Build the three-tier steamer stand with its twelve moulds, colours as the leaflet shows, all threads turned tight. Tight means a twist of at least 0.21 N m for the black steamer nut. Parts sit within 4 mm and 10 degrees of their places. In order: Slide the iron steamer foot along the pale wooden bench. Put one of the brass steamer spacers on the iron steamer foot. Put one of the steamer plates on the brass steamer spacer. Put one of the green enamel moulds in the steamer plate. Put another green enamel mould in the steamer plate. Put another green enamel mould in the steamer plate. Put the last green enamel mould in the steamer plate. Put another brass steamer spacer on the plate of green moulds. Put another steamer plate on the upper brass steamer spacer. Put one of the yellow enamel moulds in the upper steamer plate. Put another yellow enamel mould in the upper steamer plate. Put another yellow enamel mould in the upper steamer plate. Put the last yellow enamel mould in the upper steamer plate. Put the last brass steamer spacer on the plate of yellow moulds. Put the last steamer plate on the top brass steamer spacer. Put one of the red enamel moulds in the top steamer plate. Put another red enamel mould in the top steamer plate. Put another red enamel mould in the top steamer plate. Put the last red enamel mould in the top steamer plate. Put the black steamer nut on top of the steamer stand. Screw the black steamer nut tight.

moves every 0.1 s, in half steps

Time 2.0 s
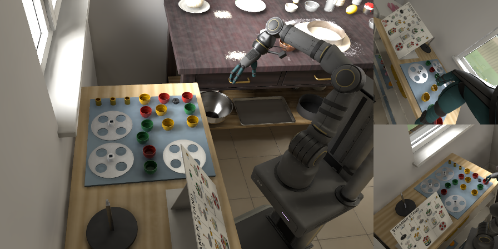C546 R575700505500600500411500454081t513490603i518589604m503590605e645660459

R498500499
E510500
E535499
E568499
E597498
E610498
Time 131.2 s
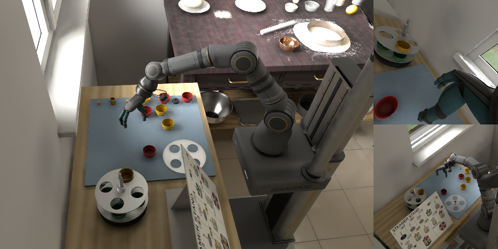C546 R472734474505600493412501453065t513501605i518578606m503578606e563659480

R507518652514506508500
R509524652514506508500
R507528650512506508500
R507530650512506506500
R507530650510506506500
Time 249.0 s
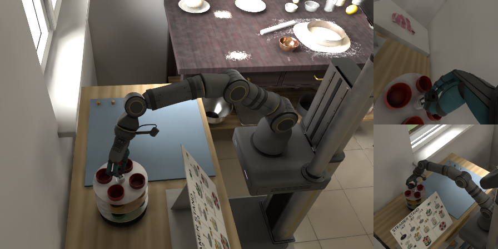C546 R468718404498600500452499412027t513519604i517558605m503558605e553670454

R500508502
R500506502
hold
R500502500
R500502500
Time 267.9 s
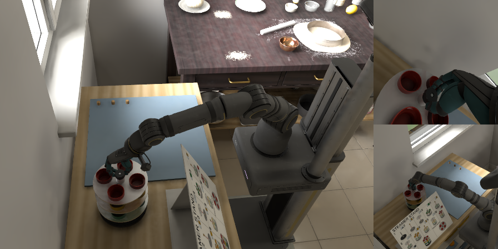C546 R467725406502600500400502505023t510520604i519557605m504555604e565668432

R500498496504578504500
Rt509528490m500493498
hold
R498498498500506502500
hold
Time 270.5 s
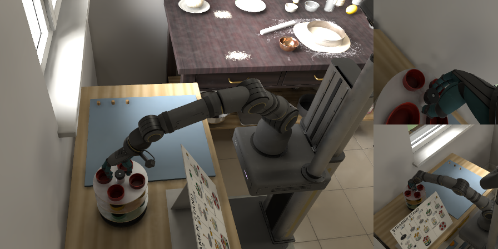C546 R467725405502600501403502478042t512512605i518566606m503567605e564664439

R496492500498368502500
R496492500496368502500
R496492502494368500500
R496494506494388500500
R496496508494424500500
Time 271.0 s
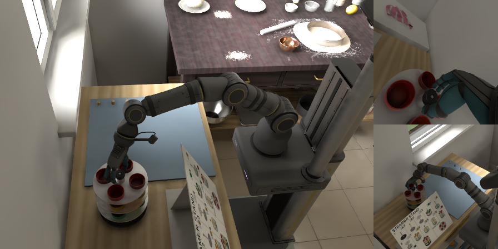C546 R467724404500600502452502412042t512512605i518566606m503567605e550673453

R498498508
hold
hold
hold
hold
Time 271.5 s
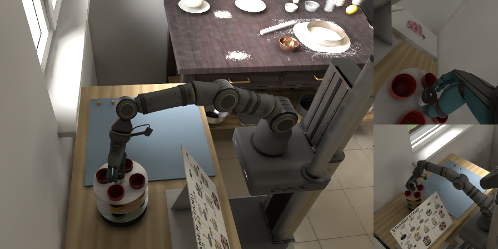C546 R466724405500600500468500405042t512512605i518566606m503567605e546680454

R502498502t500506500i500493500m501494500
Rt500511500i500487500m501489500
Rt500512500i500487500m500488500
R502500500t500507500i500492499m500495500
Rt501502500i500495499m500498500
Rt502512497i499488497m500498499
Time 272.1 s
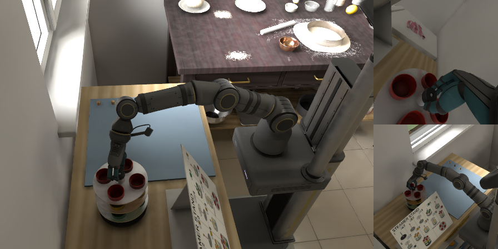C546 R466724405500600500468500405026t512518605i518559607m503556605e547679454

Rt503522493i499482494m500494497
R500500502500506500500t503529489i499477492m500492497
R500500500500538500500
R502498500502574500500t505528490i499477492
R502498502500578500500t505526491i499478492
Rt507527491
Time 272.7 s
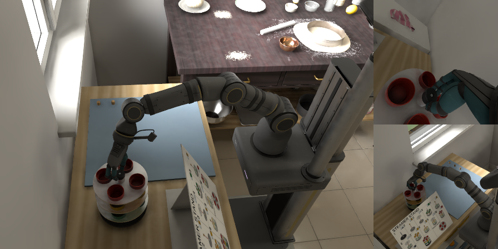C546 R467724405501600501444501417023t509520604i516557606m503553604e552671454

Rt508528490
Ri500479493
R500498502500504500500t509527491
hold
hold
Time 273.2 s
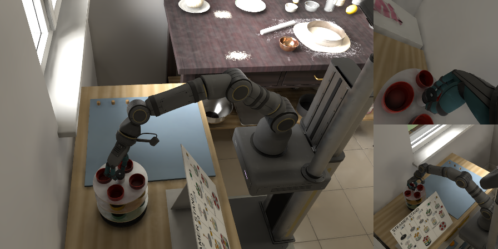C546 R466724405500600500435500424023t510520604i518557606m503554605e554668453

R502500500502540500500t508525492i499480493m500495498
R502500500502572500500i499481493m500496498
R502498500500574500500t508524492
Ri499481494m501496499
Rt509525492
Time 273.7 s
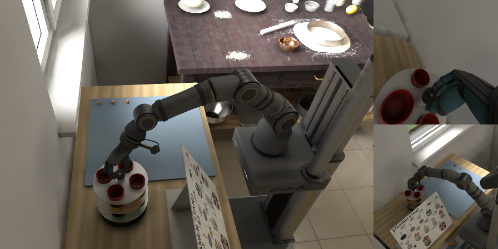C546 R467724405501600500415501448023t509520604i518557606m503554604e560664448

Rt509527491i499479493m501495499
hold
hold
R502502498502540500500t510525492i499481494e522498458
R502500498502572500500
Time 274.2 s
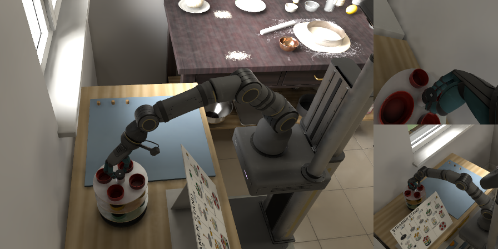C546 R467724405501600500413500451023t510520604i518557606m504554605e560663447

R502500498502574500500t510524493i499482494m500496498
R500498498500552502500t510523493
hold
hold
Rt510526492i499481494m500495498
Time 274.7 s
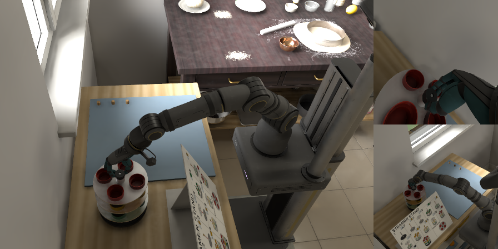C546 R467724405500600500401500484024t510519605i518557606m504554605e565664438

hold
R500500498500504500500t510526491
R500500498500518500500
R500500500500532500500
R498498498500532500500t510525492
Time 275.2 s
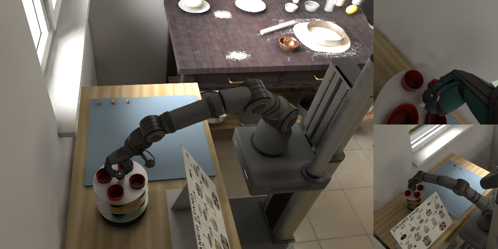C546 R467724405500600500401500490024t510519605i517557606m503554605e565664437

hold
hold
hold
hold
hold
R498500500500520500500t511525492i499483494
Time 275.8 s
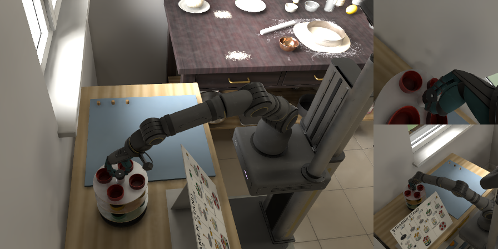C546 R467724405500600500400500499024t510519605i517556606m503554605e566665434

R498500500500534500500
R498500500500534500500
hold
Rt512526492
hold
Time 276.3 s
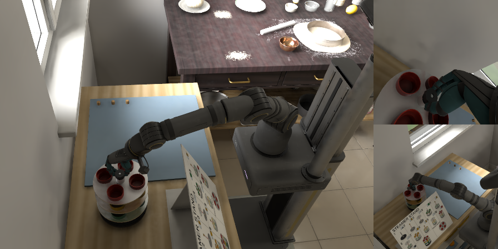C546 R467724405501600500401500514024t511518605i517556606m503554605e566668431

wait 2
Rt506514497i500491497m500498499
R498502500500502500500t499500500i500500501m500499500
R498498500t500499500i500501500m500501500
R500492500t501499500i499502500m500502500
R500472500t502499500i500502499m500503500
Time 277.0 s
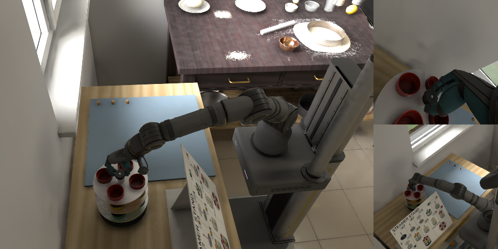C546 R467724405501600500401501515028t510516605i518557606m503556605e566668431

R504448504t501498500i500503500m500503500
R516420510t501494499i500509499m500508500
R530400516t502492499i500511499m500511500
R544400522t502495499i500508499
R552406526t501498500
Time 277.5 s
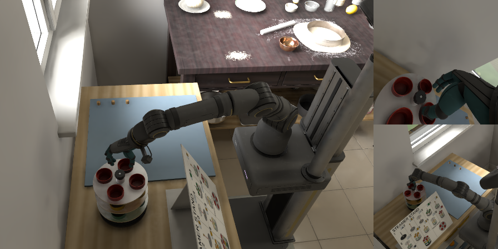C546 R470711406500600500401500515046t512509604i518568605m503567605e570663434

R550424524
R544440522
R530462516t500501500
hold
hold
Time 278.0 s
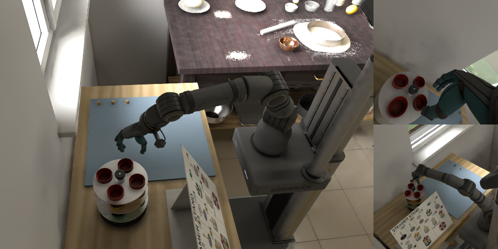C546 R478700410500600500401500515047t512509604i518569605m503569605e577656438

hold
R500498502
hold
hold
hold
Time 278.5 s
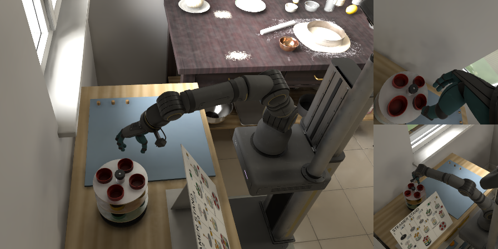C546 R478699410500600500401500515047t512510604i518569605m503569605e577655438

hold
hold
hold
hold
hold
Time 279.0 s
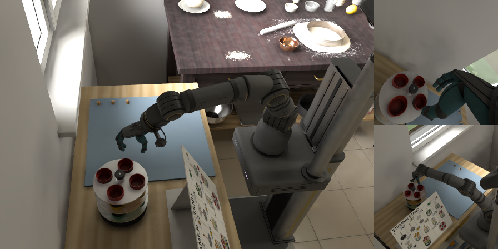C546 R478699410500600500401500515047t512510604i518569605m503569605e577655438

done
